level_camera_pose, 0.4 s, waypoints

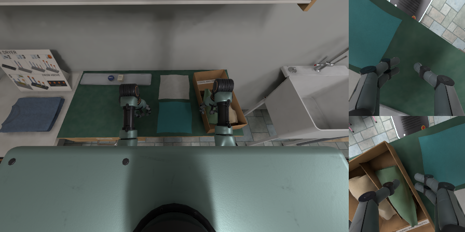R 206 657 321, -5 100 -6, -96 -3 27, 30, tips 0 -23 144, 12 24 146, -12 24 146. L -199 676 314, 3 100 -3, -89 1 -46, 29, tips 0 24 145, 12 -23 146, -12 -23 147. Base. Head 0 66. Camera 799, 0 91 41, 100 0 0
R552664330495600494404497527030t500500500i500500500m500500500 L450669328503600497411501454029t500500500i500500500m500500500 B500500500 E500500

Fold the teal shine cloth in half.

R545664343487599491428497569030t500499501i500499501m500499501 L456670341508600495436501423030t500501500i500499500m500500499
